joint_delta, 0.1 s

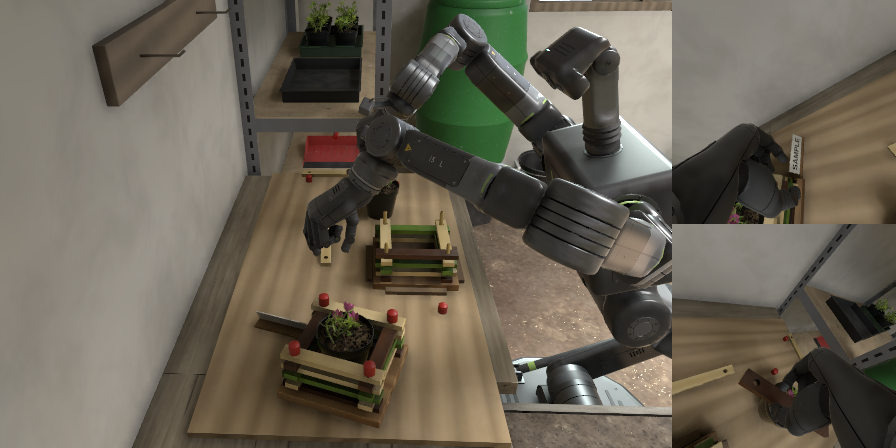R joints 148 18 -107 94 -83 104 -62, 530 -105 185, 0 1 -100, 61 -79 0, 7, tips 15 31 124, 15 63 126, 7 45 62, -11 42 56, -22 42 51. L joints 146 38 -114 95 88 -75 66, 608 195 166, -1 0 -100, -98 -20 1, 21, tips 15 -22 124, 15 -72 125, 6 -43 74, -10 -40 66, -21 -39 59. Torso joints 120. Base. Camera 564 981 709, 4 -85 -53, -100 -3 -2

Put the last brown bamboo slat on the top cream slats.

R530402461445624541670493t501516495i503482494m500500501r500500500l500500500 L458528537405553571239501t500499500i500500500m500500500r500500500l500500500 B500500500
